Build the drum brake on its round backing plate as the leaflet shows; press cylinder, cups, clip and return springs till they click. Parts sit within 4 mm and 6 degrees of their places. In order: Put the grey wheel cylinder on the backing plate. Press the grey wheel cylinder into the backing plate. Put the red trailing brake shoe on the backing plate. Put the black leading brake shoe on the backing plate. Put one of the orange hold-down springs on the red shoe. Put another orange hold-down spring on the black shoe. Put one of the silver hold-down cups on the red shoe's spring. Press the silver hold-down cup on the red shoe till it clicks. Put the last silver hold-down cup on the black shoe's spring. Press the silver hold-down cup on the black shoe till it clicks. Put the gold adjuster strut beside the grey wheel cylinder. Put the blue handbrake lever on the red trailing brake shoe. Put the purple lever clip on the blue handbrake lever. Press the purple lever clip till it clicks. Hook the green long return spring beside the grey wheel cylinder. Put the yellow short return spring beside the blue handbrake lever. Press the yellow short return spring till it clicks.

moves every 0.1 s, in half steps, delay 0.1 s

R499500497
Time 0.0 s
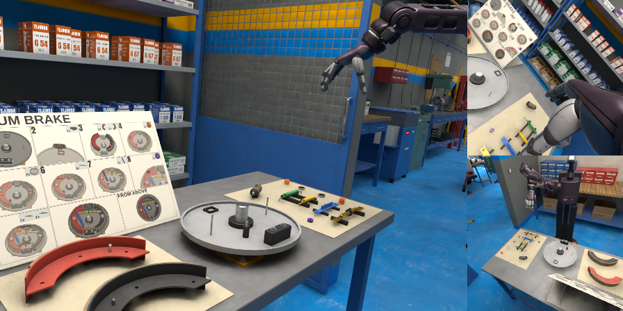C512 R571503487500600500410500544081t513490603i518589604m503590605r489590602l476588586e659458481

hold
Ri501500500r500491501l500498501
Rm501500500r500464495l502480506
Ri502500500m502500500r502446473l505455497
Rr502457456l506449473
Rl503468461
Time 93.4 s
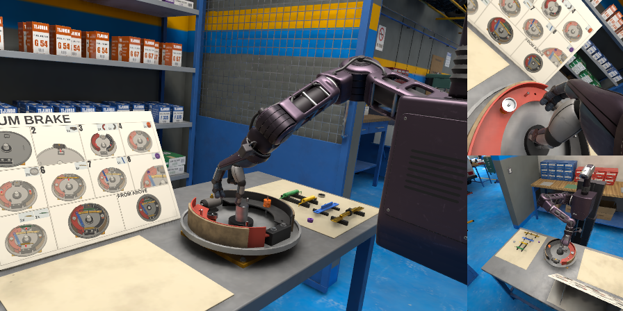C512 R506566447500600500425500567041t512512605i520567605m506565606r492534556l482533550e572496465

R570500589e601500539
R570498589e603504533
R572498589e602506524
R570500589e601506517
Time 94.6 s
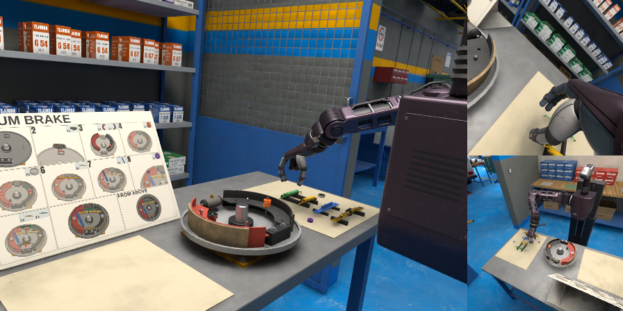C512 R549570502500600500425500567038t513514605i520564605m506565605r492534556l482533550e629506476

R570516589
R570516589
R570514589
R568514588
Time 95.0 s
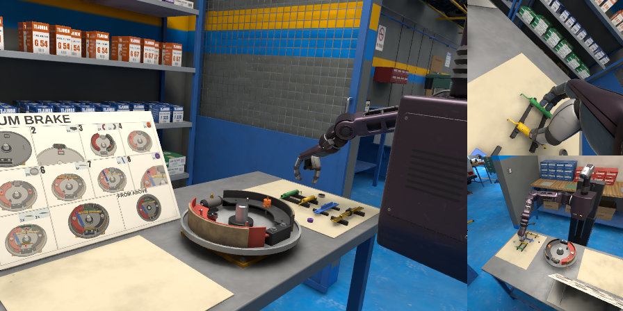C512 R563573521500600500425500567038t513514605i520564605m506565605r492534556l482533550e636510474

R568514588e497518503
R567514585e490520504
R560512576502500501500e484524507
R543516554
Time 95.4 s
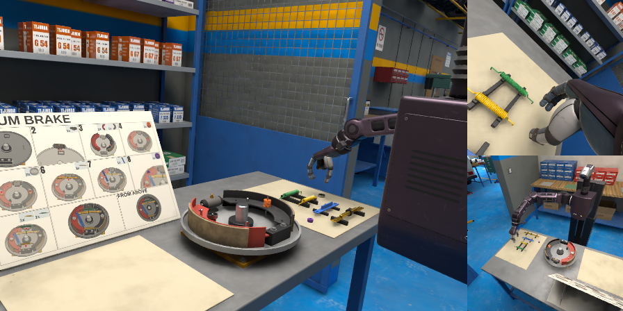C512 R577576539500600500426500567038t513514605i520564605m506565605r492534556l482533550e636514474

R523522529
R509520510
R502510501
hold
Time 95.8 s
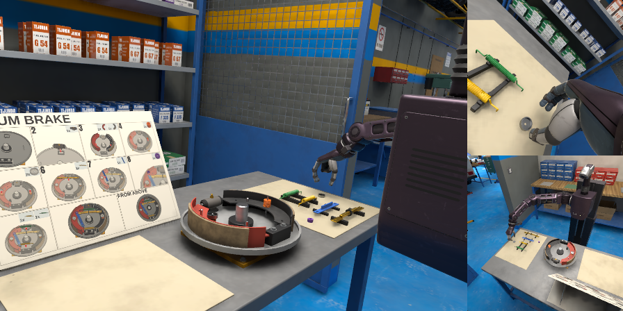C512 R582580545500600500426500567038t513514605i520564605m506565605r492534556l482533550e633519475

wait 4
R500498496
hold
hold
hold
R497512497
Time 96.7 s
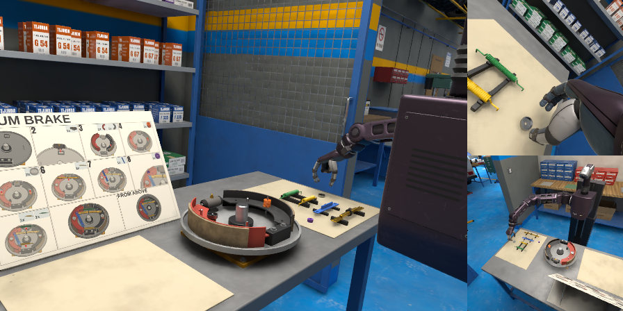C512 R582580545500600500426500567038t513514605i520564605m506565605r492534556l482533550e634519475

R497528497
R499540497
R499544497t500505500i500495500m500495500
R499538497
